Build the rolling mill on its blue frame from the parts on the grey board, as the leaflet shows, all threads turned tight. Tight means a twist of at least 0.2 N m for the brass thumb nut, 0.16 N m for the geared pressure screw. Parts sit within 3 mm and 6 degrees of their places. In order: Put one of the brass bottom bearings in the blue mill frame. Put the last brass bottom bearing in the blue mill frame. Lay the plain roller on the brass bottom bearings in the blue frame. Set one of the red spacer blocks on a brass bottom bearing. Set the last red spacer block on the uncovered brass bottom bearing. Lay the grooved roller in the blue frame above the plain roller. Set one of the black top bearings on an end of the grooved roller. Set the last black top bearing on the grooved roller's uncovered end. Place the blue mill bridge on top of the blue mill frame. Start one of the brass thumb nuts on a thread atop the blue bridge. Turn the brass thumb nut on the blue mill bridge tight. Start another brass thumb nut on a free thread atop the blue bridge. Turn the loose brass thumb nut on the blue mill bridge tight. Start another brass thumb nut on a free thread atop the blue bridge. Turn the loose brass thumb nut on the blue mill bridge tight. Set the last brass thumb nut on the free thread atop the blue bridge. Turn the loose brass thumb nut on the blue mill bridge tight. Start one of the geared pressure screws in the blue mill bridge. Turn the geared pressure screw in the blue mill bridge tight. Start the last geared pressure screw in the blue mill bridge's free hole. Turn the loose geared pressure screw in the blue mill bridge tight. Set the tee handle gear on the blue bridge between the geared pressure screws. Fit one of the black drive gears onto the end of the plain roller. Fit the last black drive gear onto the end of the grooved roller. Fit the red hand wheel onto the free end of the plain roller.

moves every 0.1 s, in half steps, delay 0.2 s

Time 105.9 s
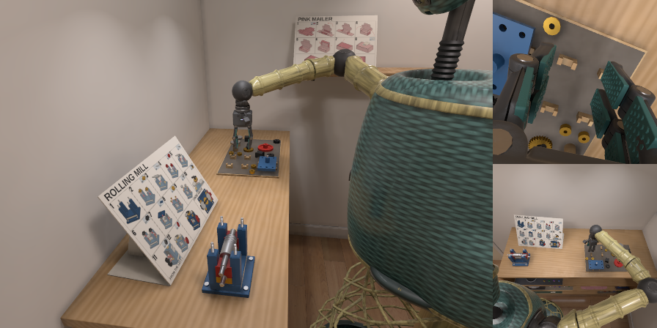C526 R496622557500600500400500506047e611541584

R506514622e523526508
R506514622502498501500
R506516622
R504514622502498501500
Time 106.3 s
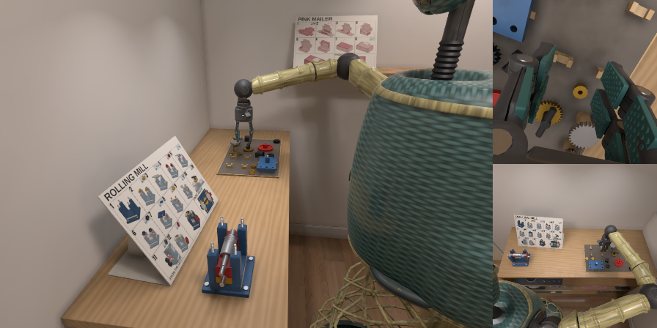C526 R497625585500600499400500505047e616546586

R504514622502496501500
R504514622
R504514622
R503516621504498500500
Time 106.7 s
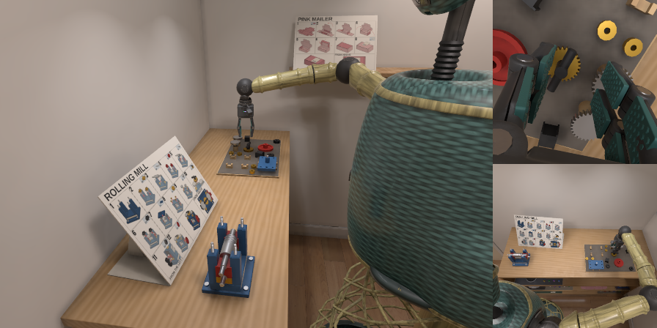C526 R499628609500600498400500503047e615550586

R503516616
R501512600
R499512577
R498516546
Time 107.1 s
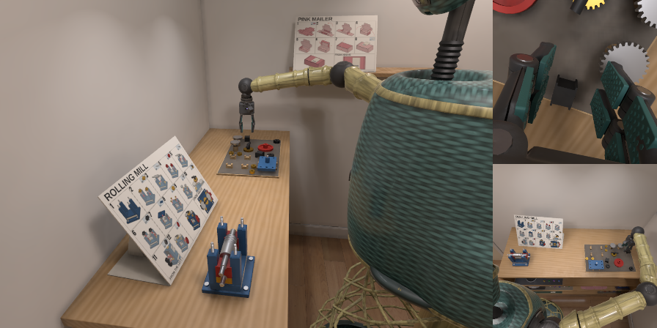C526 R500632635501600499400501502047e607555586

R496518518
R496510503502500501500
hold
hold
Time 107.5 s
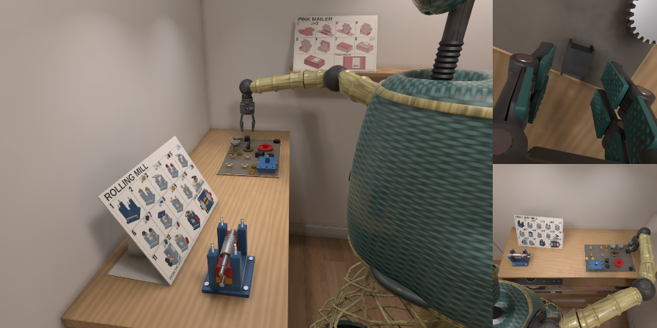C526 R500636645500600500400500502047e603557585

hold
hold
R497498496
R495498496
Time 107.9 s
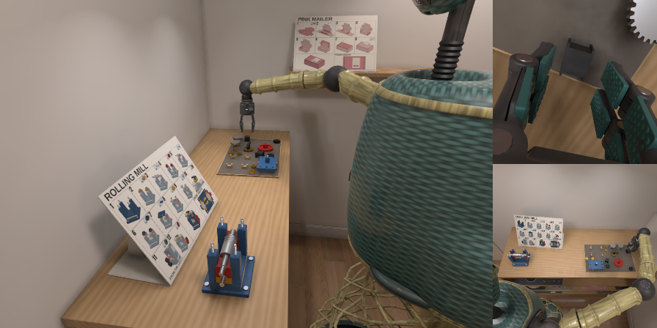C526 R500636644500600500400500502047e603557585

hold
hold
hold
R501510498500500500496
R502522496
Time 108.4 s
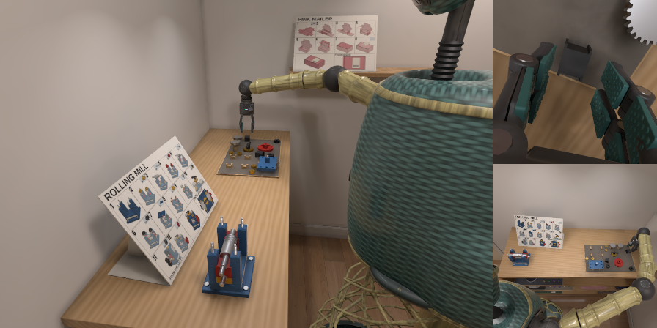C526 R500636644500600500400500502047e603557585

R501538498
R500544500
R499538497
R499524497
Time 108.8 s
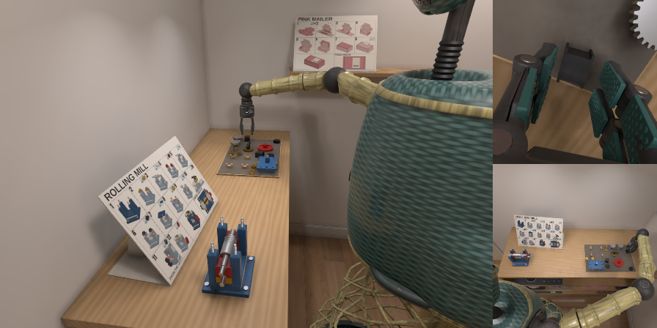C526 R500644644500600500400500502043e602561585

R499508497
R499500497
R499498497500500500477
hold
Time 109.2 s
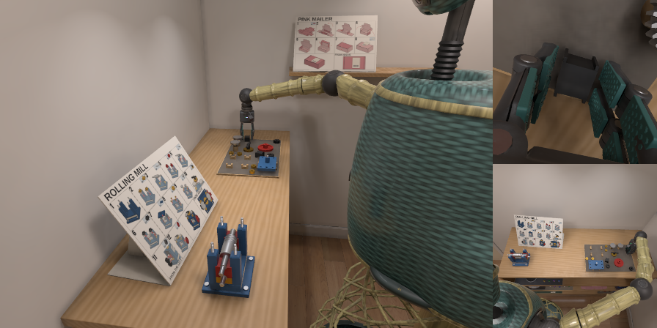C526 R500647644500600500400500502043e602562585

hold
hold
hold
hold
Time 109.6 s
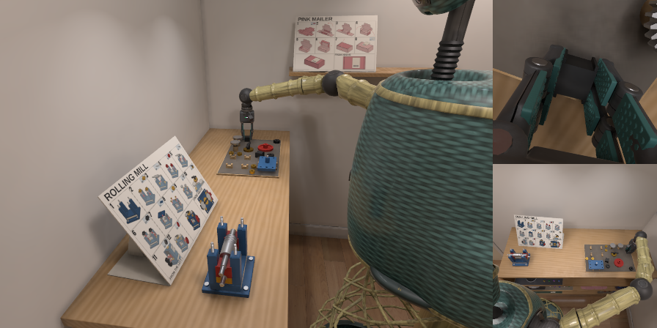C526 R500647644500600500400500502031e602562585

R500486500
R501468498
R500440496
R500418491
R500424478
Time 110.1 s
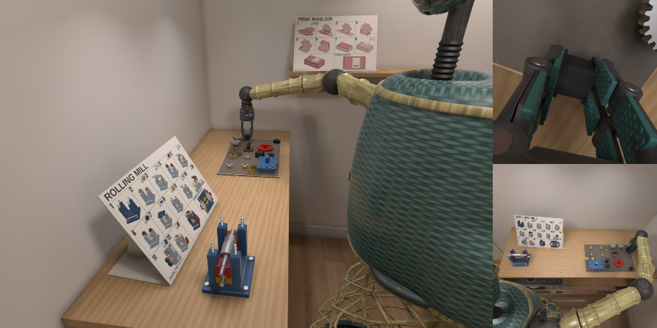C526 R500641644500600500400500502031e603559585

R496444461500498500500
R496466438500494500500e529482505
R494480415500490500500e535490505
R493484393500486500500e533486505
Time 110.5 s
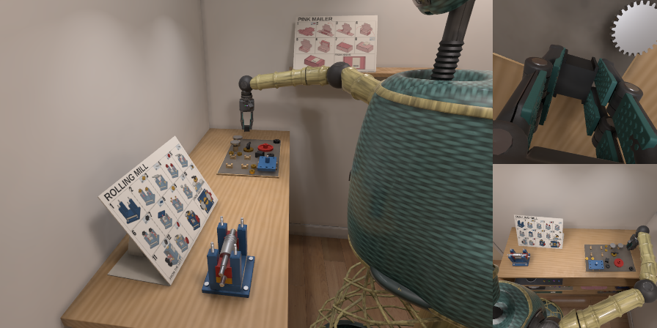C526 R499628633500600500400500499031e608553586

R492482377498482499500
R493482370498478499500
R493484370498478499500
R492484372498478499500
